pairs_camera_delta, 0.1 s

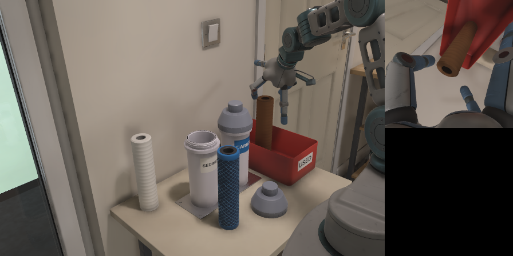R 261 -119 1223, -14 50 86, -95 17 -25, 80, tips 0 -50 157, 124 0 139, 0 49 158, -124 0 139. Camera 716, -5 -90 -43

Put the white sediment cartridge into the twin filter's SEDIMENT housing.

position x=+4 y=-17 z=-28 rotation rx=-0.2 ry=+0.0 rz=-0.1 grip=+1 thumb thumb_x=+0 thumb_y=-1 thumb_z=+0 index index_x=+0 index_y=+0 index_z=+0 middle middle_x=+0 middle_y=+1 middle_z=+0 ring ring_x=-1 ring_y=+0 ring_z=-1
